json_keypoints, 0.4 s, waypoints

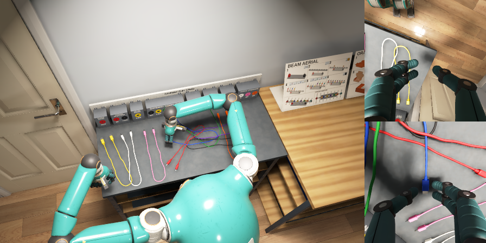R 475 -80 41, -2 4 -100, -74 67 4, 26, tips 0 -22 145, 12 20 146, -12 21 147. L 381 328 147, 1 -1 -100, 0 100 -1, 27, tips 0 23 146, 12 -21 147, -12 -21 147. Base. Camera -161 270 1384, 44 -29 -85, -53 -85 2
{"right": {"points": [476.9, -85.0, 160.9, 491.6, -95.3, 40.1, 458.0, -64.7, 42.0], "thumb": [0.0, -22.0, 145.2], "index": [11.5, 20.5, 146.5], "middle": [-11.5, 20.8, 146.6]}, "left": {"points": [380.7, 328.8, 267.4, 381.5, 350.9, 147.2, 381.4, 304.4, 147.6], "thumb": [0.0, 22.6, 145.7], "index": [11.5, -21.1, 146.7], "middle": [-11.5, -21.1, 146.7]}, "base": [0.0, 0.0, 0.000]}

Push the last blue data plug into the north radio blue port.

{"right": {"points": [476.8, -85.1, 134.8, 491.6, -95.1, 14.0, 458.1, -64.6, 15.9], "thumb": [0.0, -21.8, 145.2], "index": [11.5, 20.1, 146.5], "middle": [-11.5, 21.8, 146.9]}, "left": {"points": [380.7, 328.6, 267.2, 381.5, 350.9, 147.0, 381.4, 304.1, 147.4], "thumb": [0.0, 23.1, 146.0], "index": [11.5, -21.4, 146.8], "middle": [-11.5, -21.4, 146.8]}, "base": [0.2, -0.1, 0.000]}
